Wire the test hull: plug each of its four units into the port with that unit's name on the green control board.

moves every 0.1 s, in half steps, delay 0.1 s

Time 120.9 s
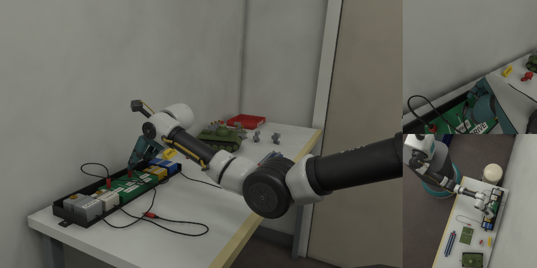C516 R454586465446584489480500598010t515529624i515565625m506544574r490541566l478539559e540565390

R516482497i500499500
R528470495504498499500
R538462487510492498500
R542462476518480499500
R542464466534466498500
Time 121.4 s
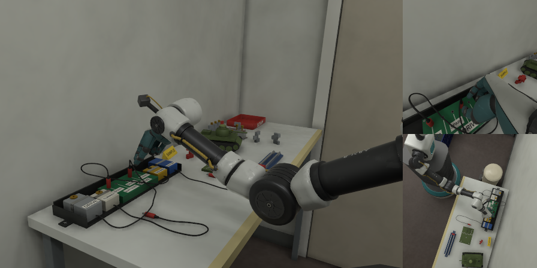C516 R461580463448585492474494596010t515529624i515564625m506544574r490540566l479539560e546571390

R537470458544456496500
R530478452550452495500
R525484450552450496500
R521490451552450496500
R519492452552450494500
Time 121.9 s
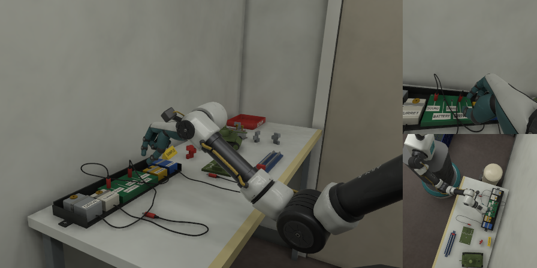C516 R468575453451587507441461571010t515529624i515564625m506544574r490540566l479539560e558582388

R519494452552450494500
R517498452550450497500
R515502452550450497500
R515504452552450494500t500501500
R515506452552450494500t500506499i500495499m500500499r500500499l500500499
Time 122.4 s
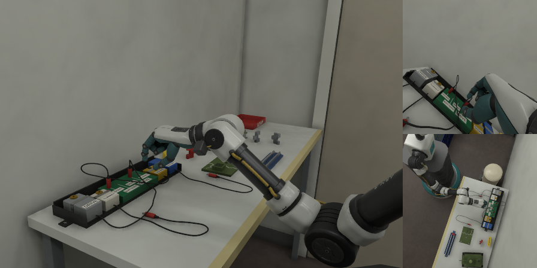C516 R473575442448582524419444517010t515529624i515564625m506544574r490540566l479539560e572589387

R513508453552448496500t500501500i499500500m500499500r499500500l500499500
R514512455552448496500t500505499i500496499m500500499r500500499l500500499
R512514455552450494500t500499500i500501500m500500501r500500501l500500501
R512518457550450495500t500504499i500496499m500500499r500501499l500500499
R510520457550450495500t500508498i501492498m500500497r500500497l500500497
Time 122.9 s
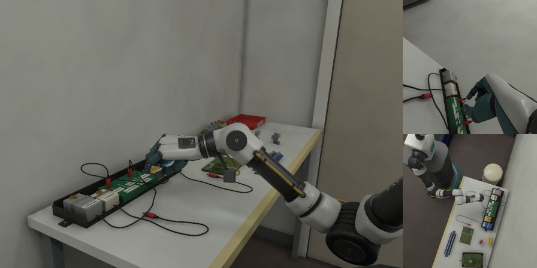C516 R475578431438570535423454455004t515533624i516561625m506543574r490540566l479539559e584590390

R511526459550450495500t501511497i502490497l501500497
R509530462550452495500t500497501i500503501m500500502r500500502l500500501
R508532468546456495500t500496502i499504502m500500503r500500503
R507534474538462497500t499493502i498506502r500500502l500500502
R505534481530470496500i499502501r500500501l500500501
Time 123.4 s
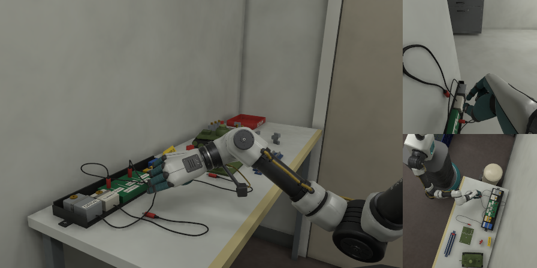C516 R477587421425557534452488413001t515535624i516559625m506543574r490540566l478539559e588589392

R503534485522478498500
R502528489
R501522494
R502510498
hold
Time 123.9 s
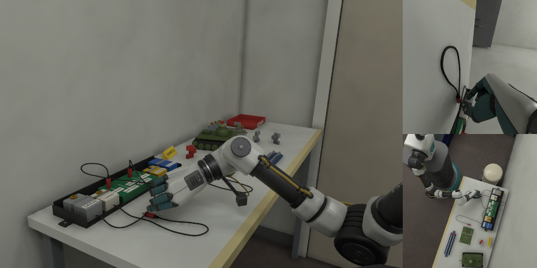C516 R478594419422554532461497408003t515533624i515561625m506543574r490540566l478539559e588591390

hold
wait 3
R498498498
hold
hold
hold
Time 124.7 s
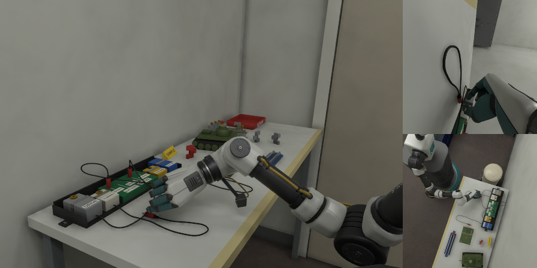C516 R477594420422554532460497408003t515533624i515561625m506543574r490540566l478539559e588591389

R501506496
R501514496
R499516496
R499514496
R499514496
R502510498t500504500i500495500
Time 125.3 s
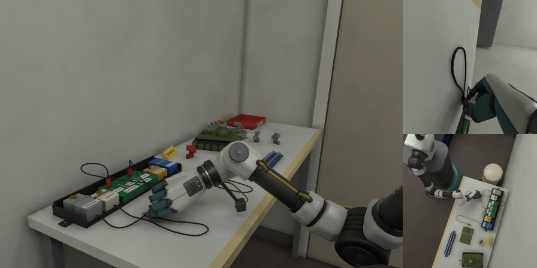C516 R477598419422554532460497408003t515533624i515561625m506543574r490540566l478539559e588592388

R502506498
R502502498t500504500i501494500
Rt501502500i501496499
R500500498t502507498i502491497m500500498r500501498l501500499
Rt502512496i502487495m500500497r500500497l501500497
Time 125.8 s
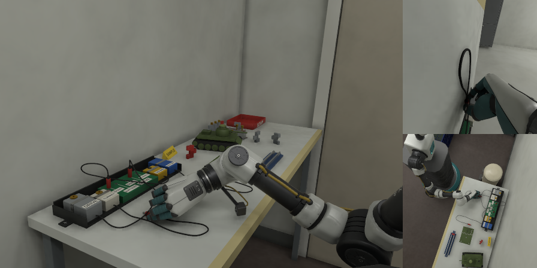C516 R477600419422554532460497408001t514535625i516558626m506543574r490540566l478539559e588592387

Rt503513496i502487495m500500497
Rt503514496i502486495m500500497r500500497l501500497
Rm500500497r500500497l501501497
Rm500500497r500500497
Rm500500497r500500497l500500498
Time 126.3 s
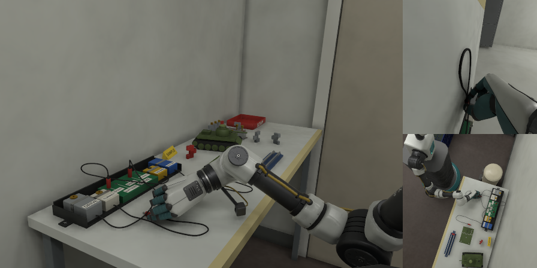C516 R477600419422554532460497408000t514536624i516557626m506544569r490540561l479540555e588592387

Rm500500497r500500497l500500498
hold
Rm500500497r500501498l500501498
R506496497
R517490493
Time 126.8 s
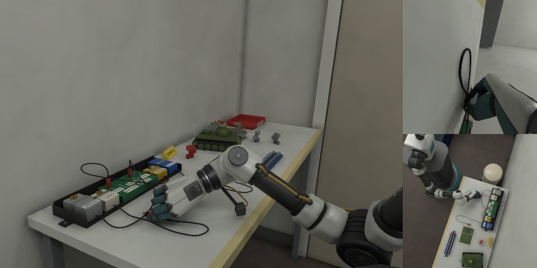C516 R478600419422554532460497408000t514536624i516557626m506544565r491541558l479540552e588592387

R526474489m500501498r499501499l500501499
R533450492
R529436501492508500500
R514436512476524501500r500501499
R500444520460538503500
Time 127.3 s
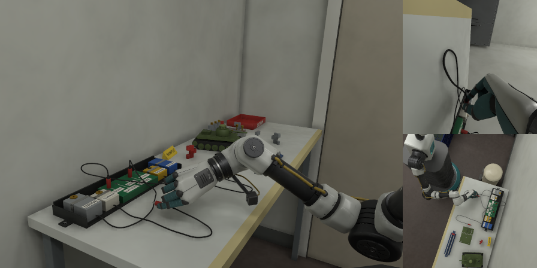C516 R484590419424556533456493410000t515536625i516557626m507545563r490541557l478541551e596589392

R493452528452546505500
R490458532450548505500
R486464535450550505500
R484468536450550505500
R483470538450550505500
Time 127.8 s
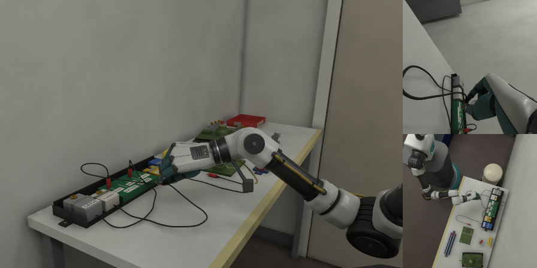C516 R482580427436568535427459445000t515536625i516557626m507545563r490542556l478541551e595588394

R481474540448550506500
R482478542448550506500
R482482544450550505500
R480484546450550503500
R478486547450550503500
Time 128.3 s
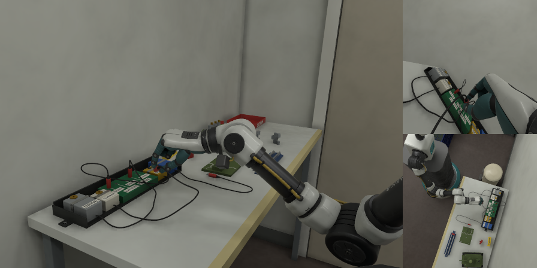C516 R478576439446580526418443504000t515536625i516557626m507545563r490542556l478541551e583590390

R477488549450550505500
R477492551450550505500
R477496553450548503500
R475500553450550503500
R474502554450550503500
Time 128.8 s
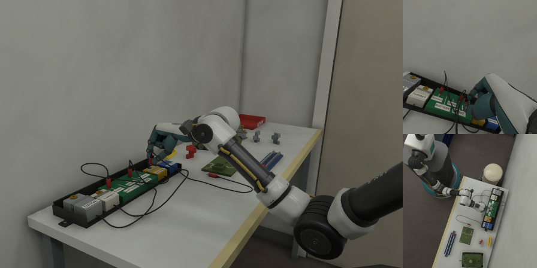C516 R472575452451587510434456561000t515536625i516557626m507545563r490542556l478541551e567586389

R472508554450550503500
R472510554452548503500
R471516550454544505500
R472522546460540503500
R474526535470532502500
